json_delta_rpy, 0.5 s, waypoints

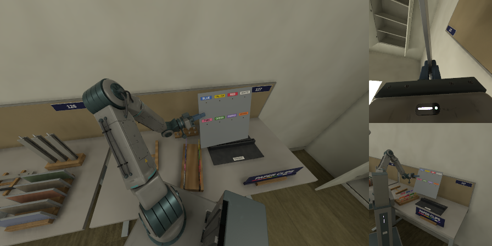R 50 -482 342, -74 -64 21, 53 -75 -40, 6. Base. Head -69 43. Camera -47 72 787, 26 -69 -68, -94 -35 0

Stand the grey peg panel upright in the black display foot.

{"arm": {"position": {"x": -102.4, "y": -47.2, "z": -39.9}, "rotation": {"roll": -17.9, "pitch": -11.9, "yaw": -2.0}, "grip": 0.00}, "base": {"forward": -0.2, "left": 0.0, "turn_left": 0.0}, "head": {"pan": 0.2, "tilt": 0.0}}
